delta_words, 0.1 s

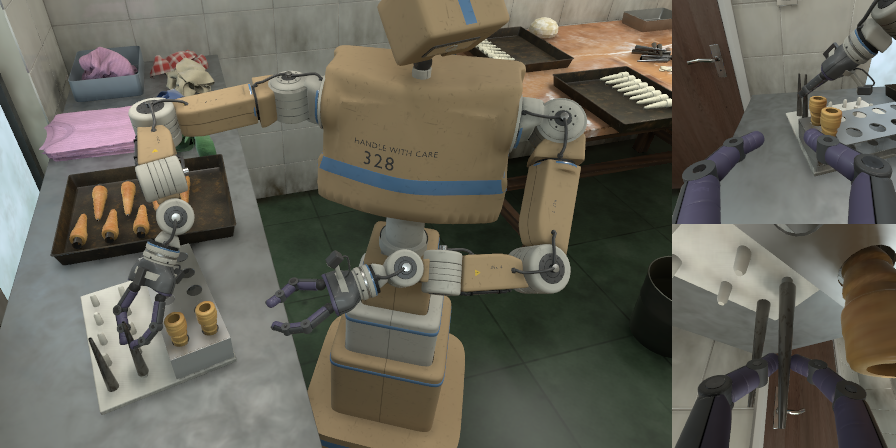R -368 743 579, -32 70 -64, 90 1 -44, 7, tips 0 -11 146, 0 12 146. L -101 684 590, -94 20 -26, -26 2 96, 37, tips 0 27 146, 0 -27 146. Base. Camera 863, 0 63 77, 100 0 0

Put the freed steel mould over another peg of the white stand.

R down 8 tipaway 0 close 7t500505498i500491496 L left 1 up 3 away 6 tipnear 6 cw 2 tipright 1 open 1t500500500i500500500 B500500500
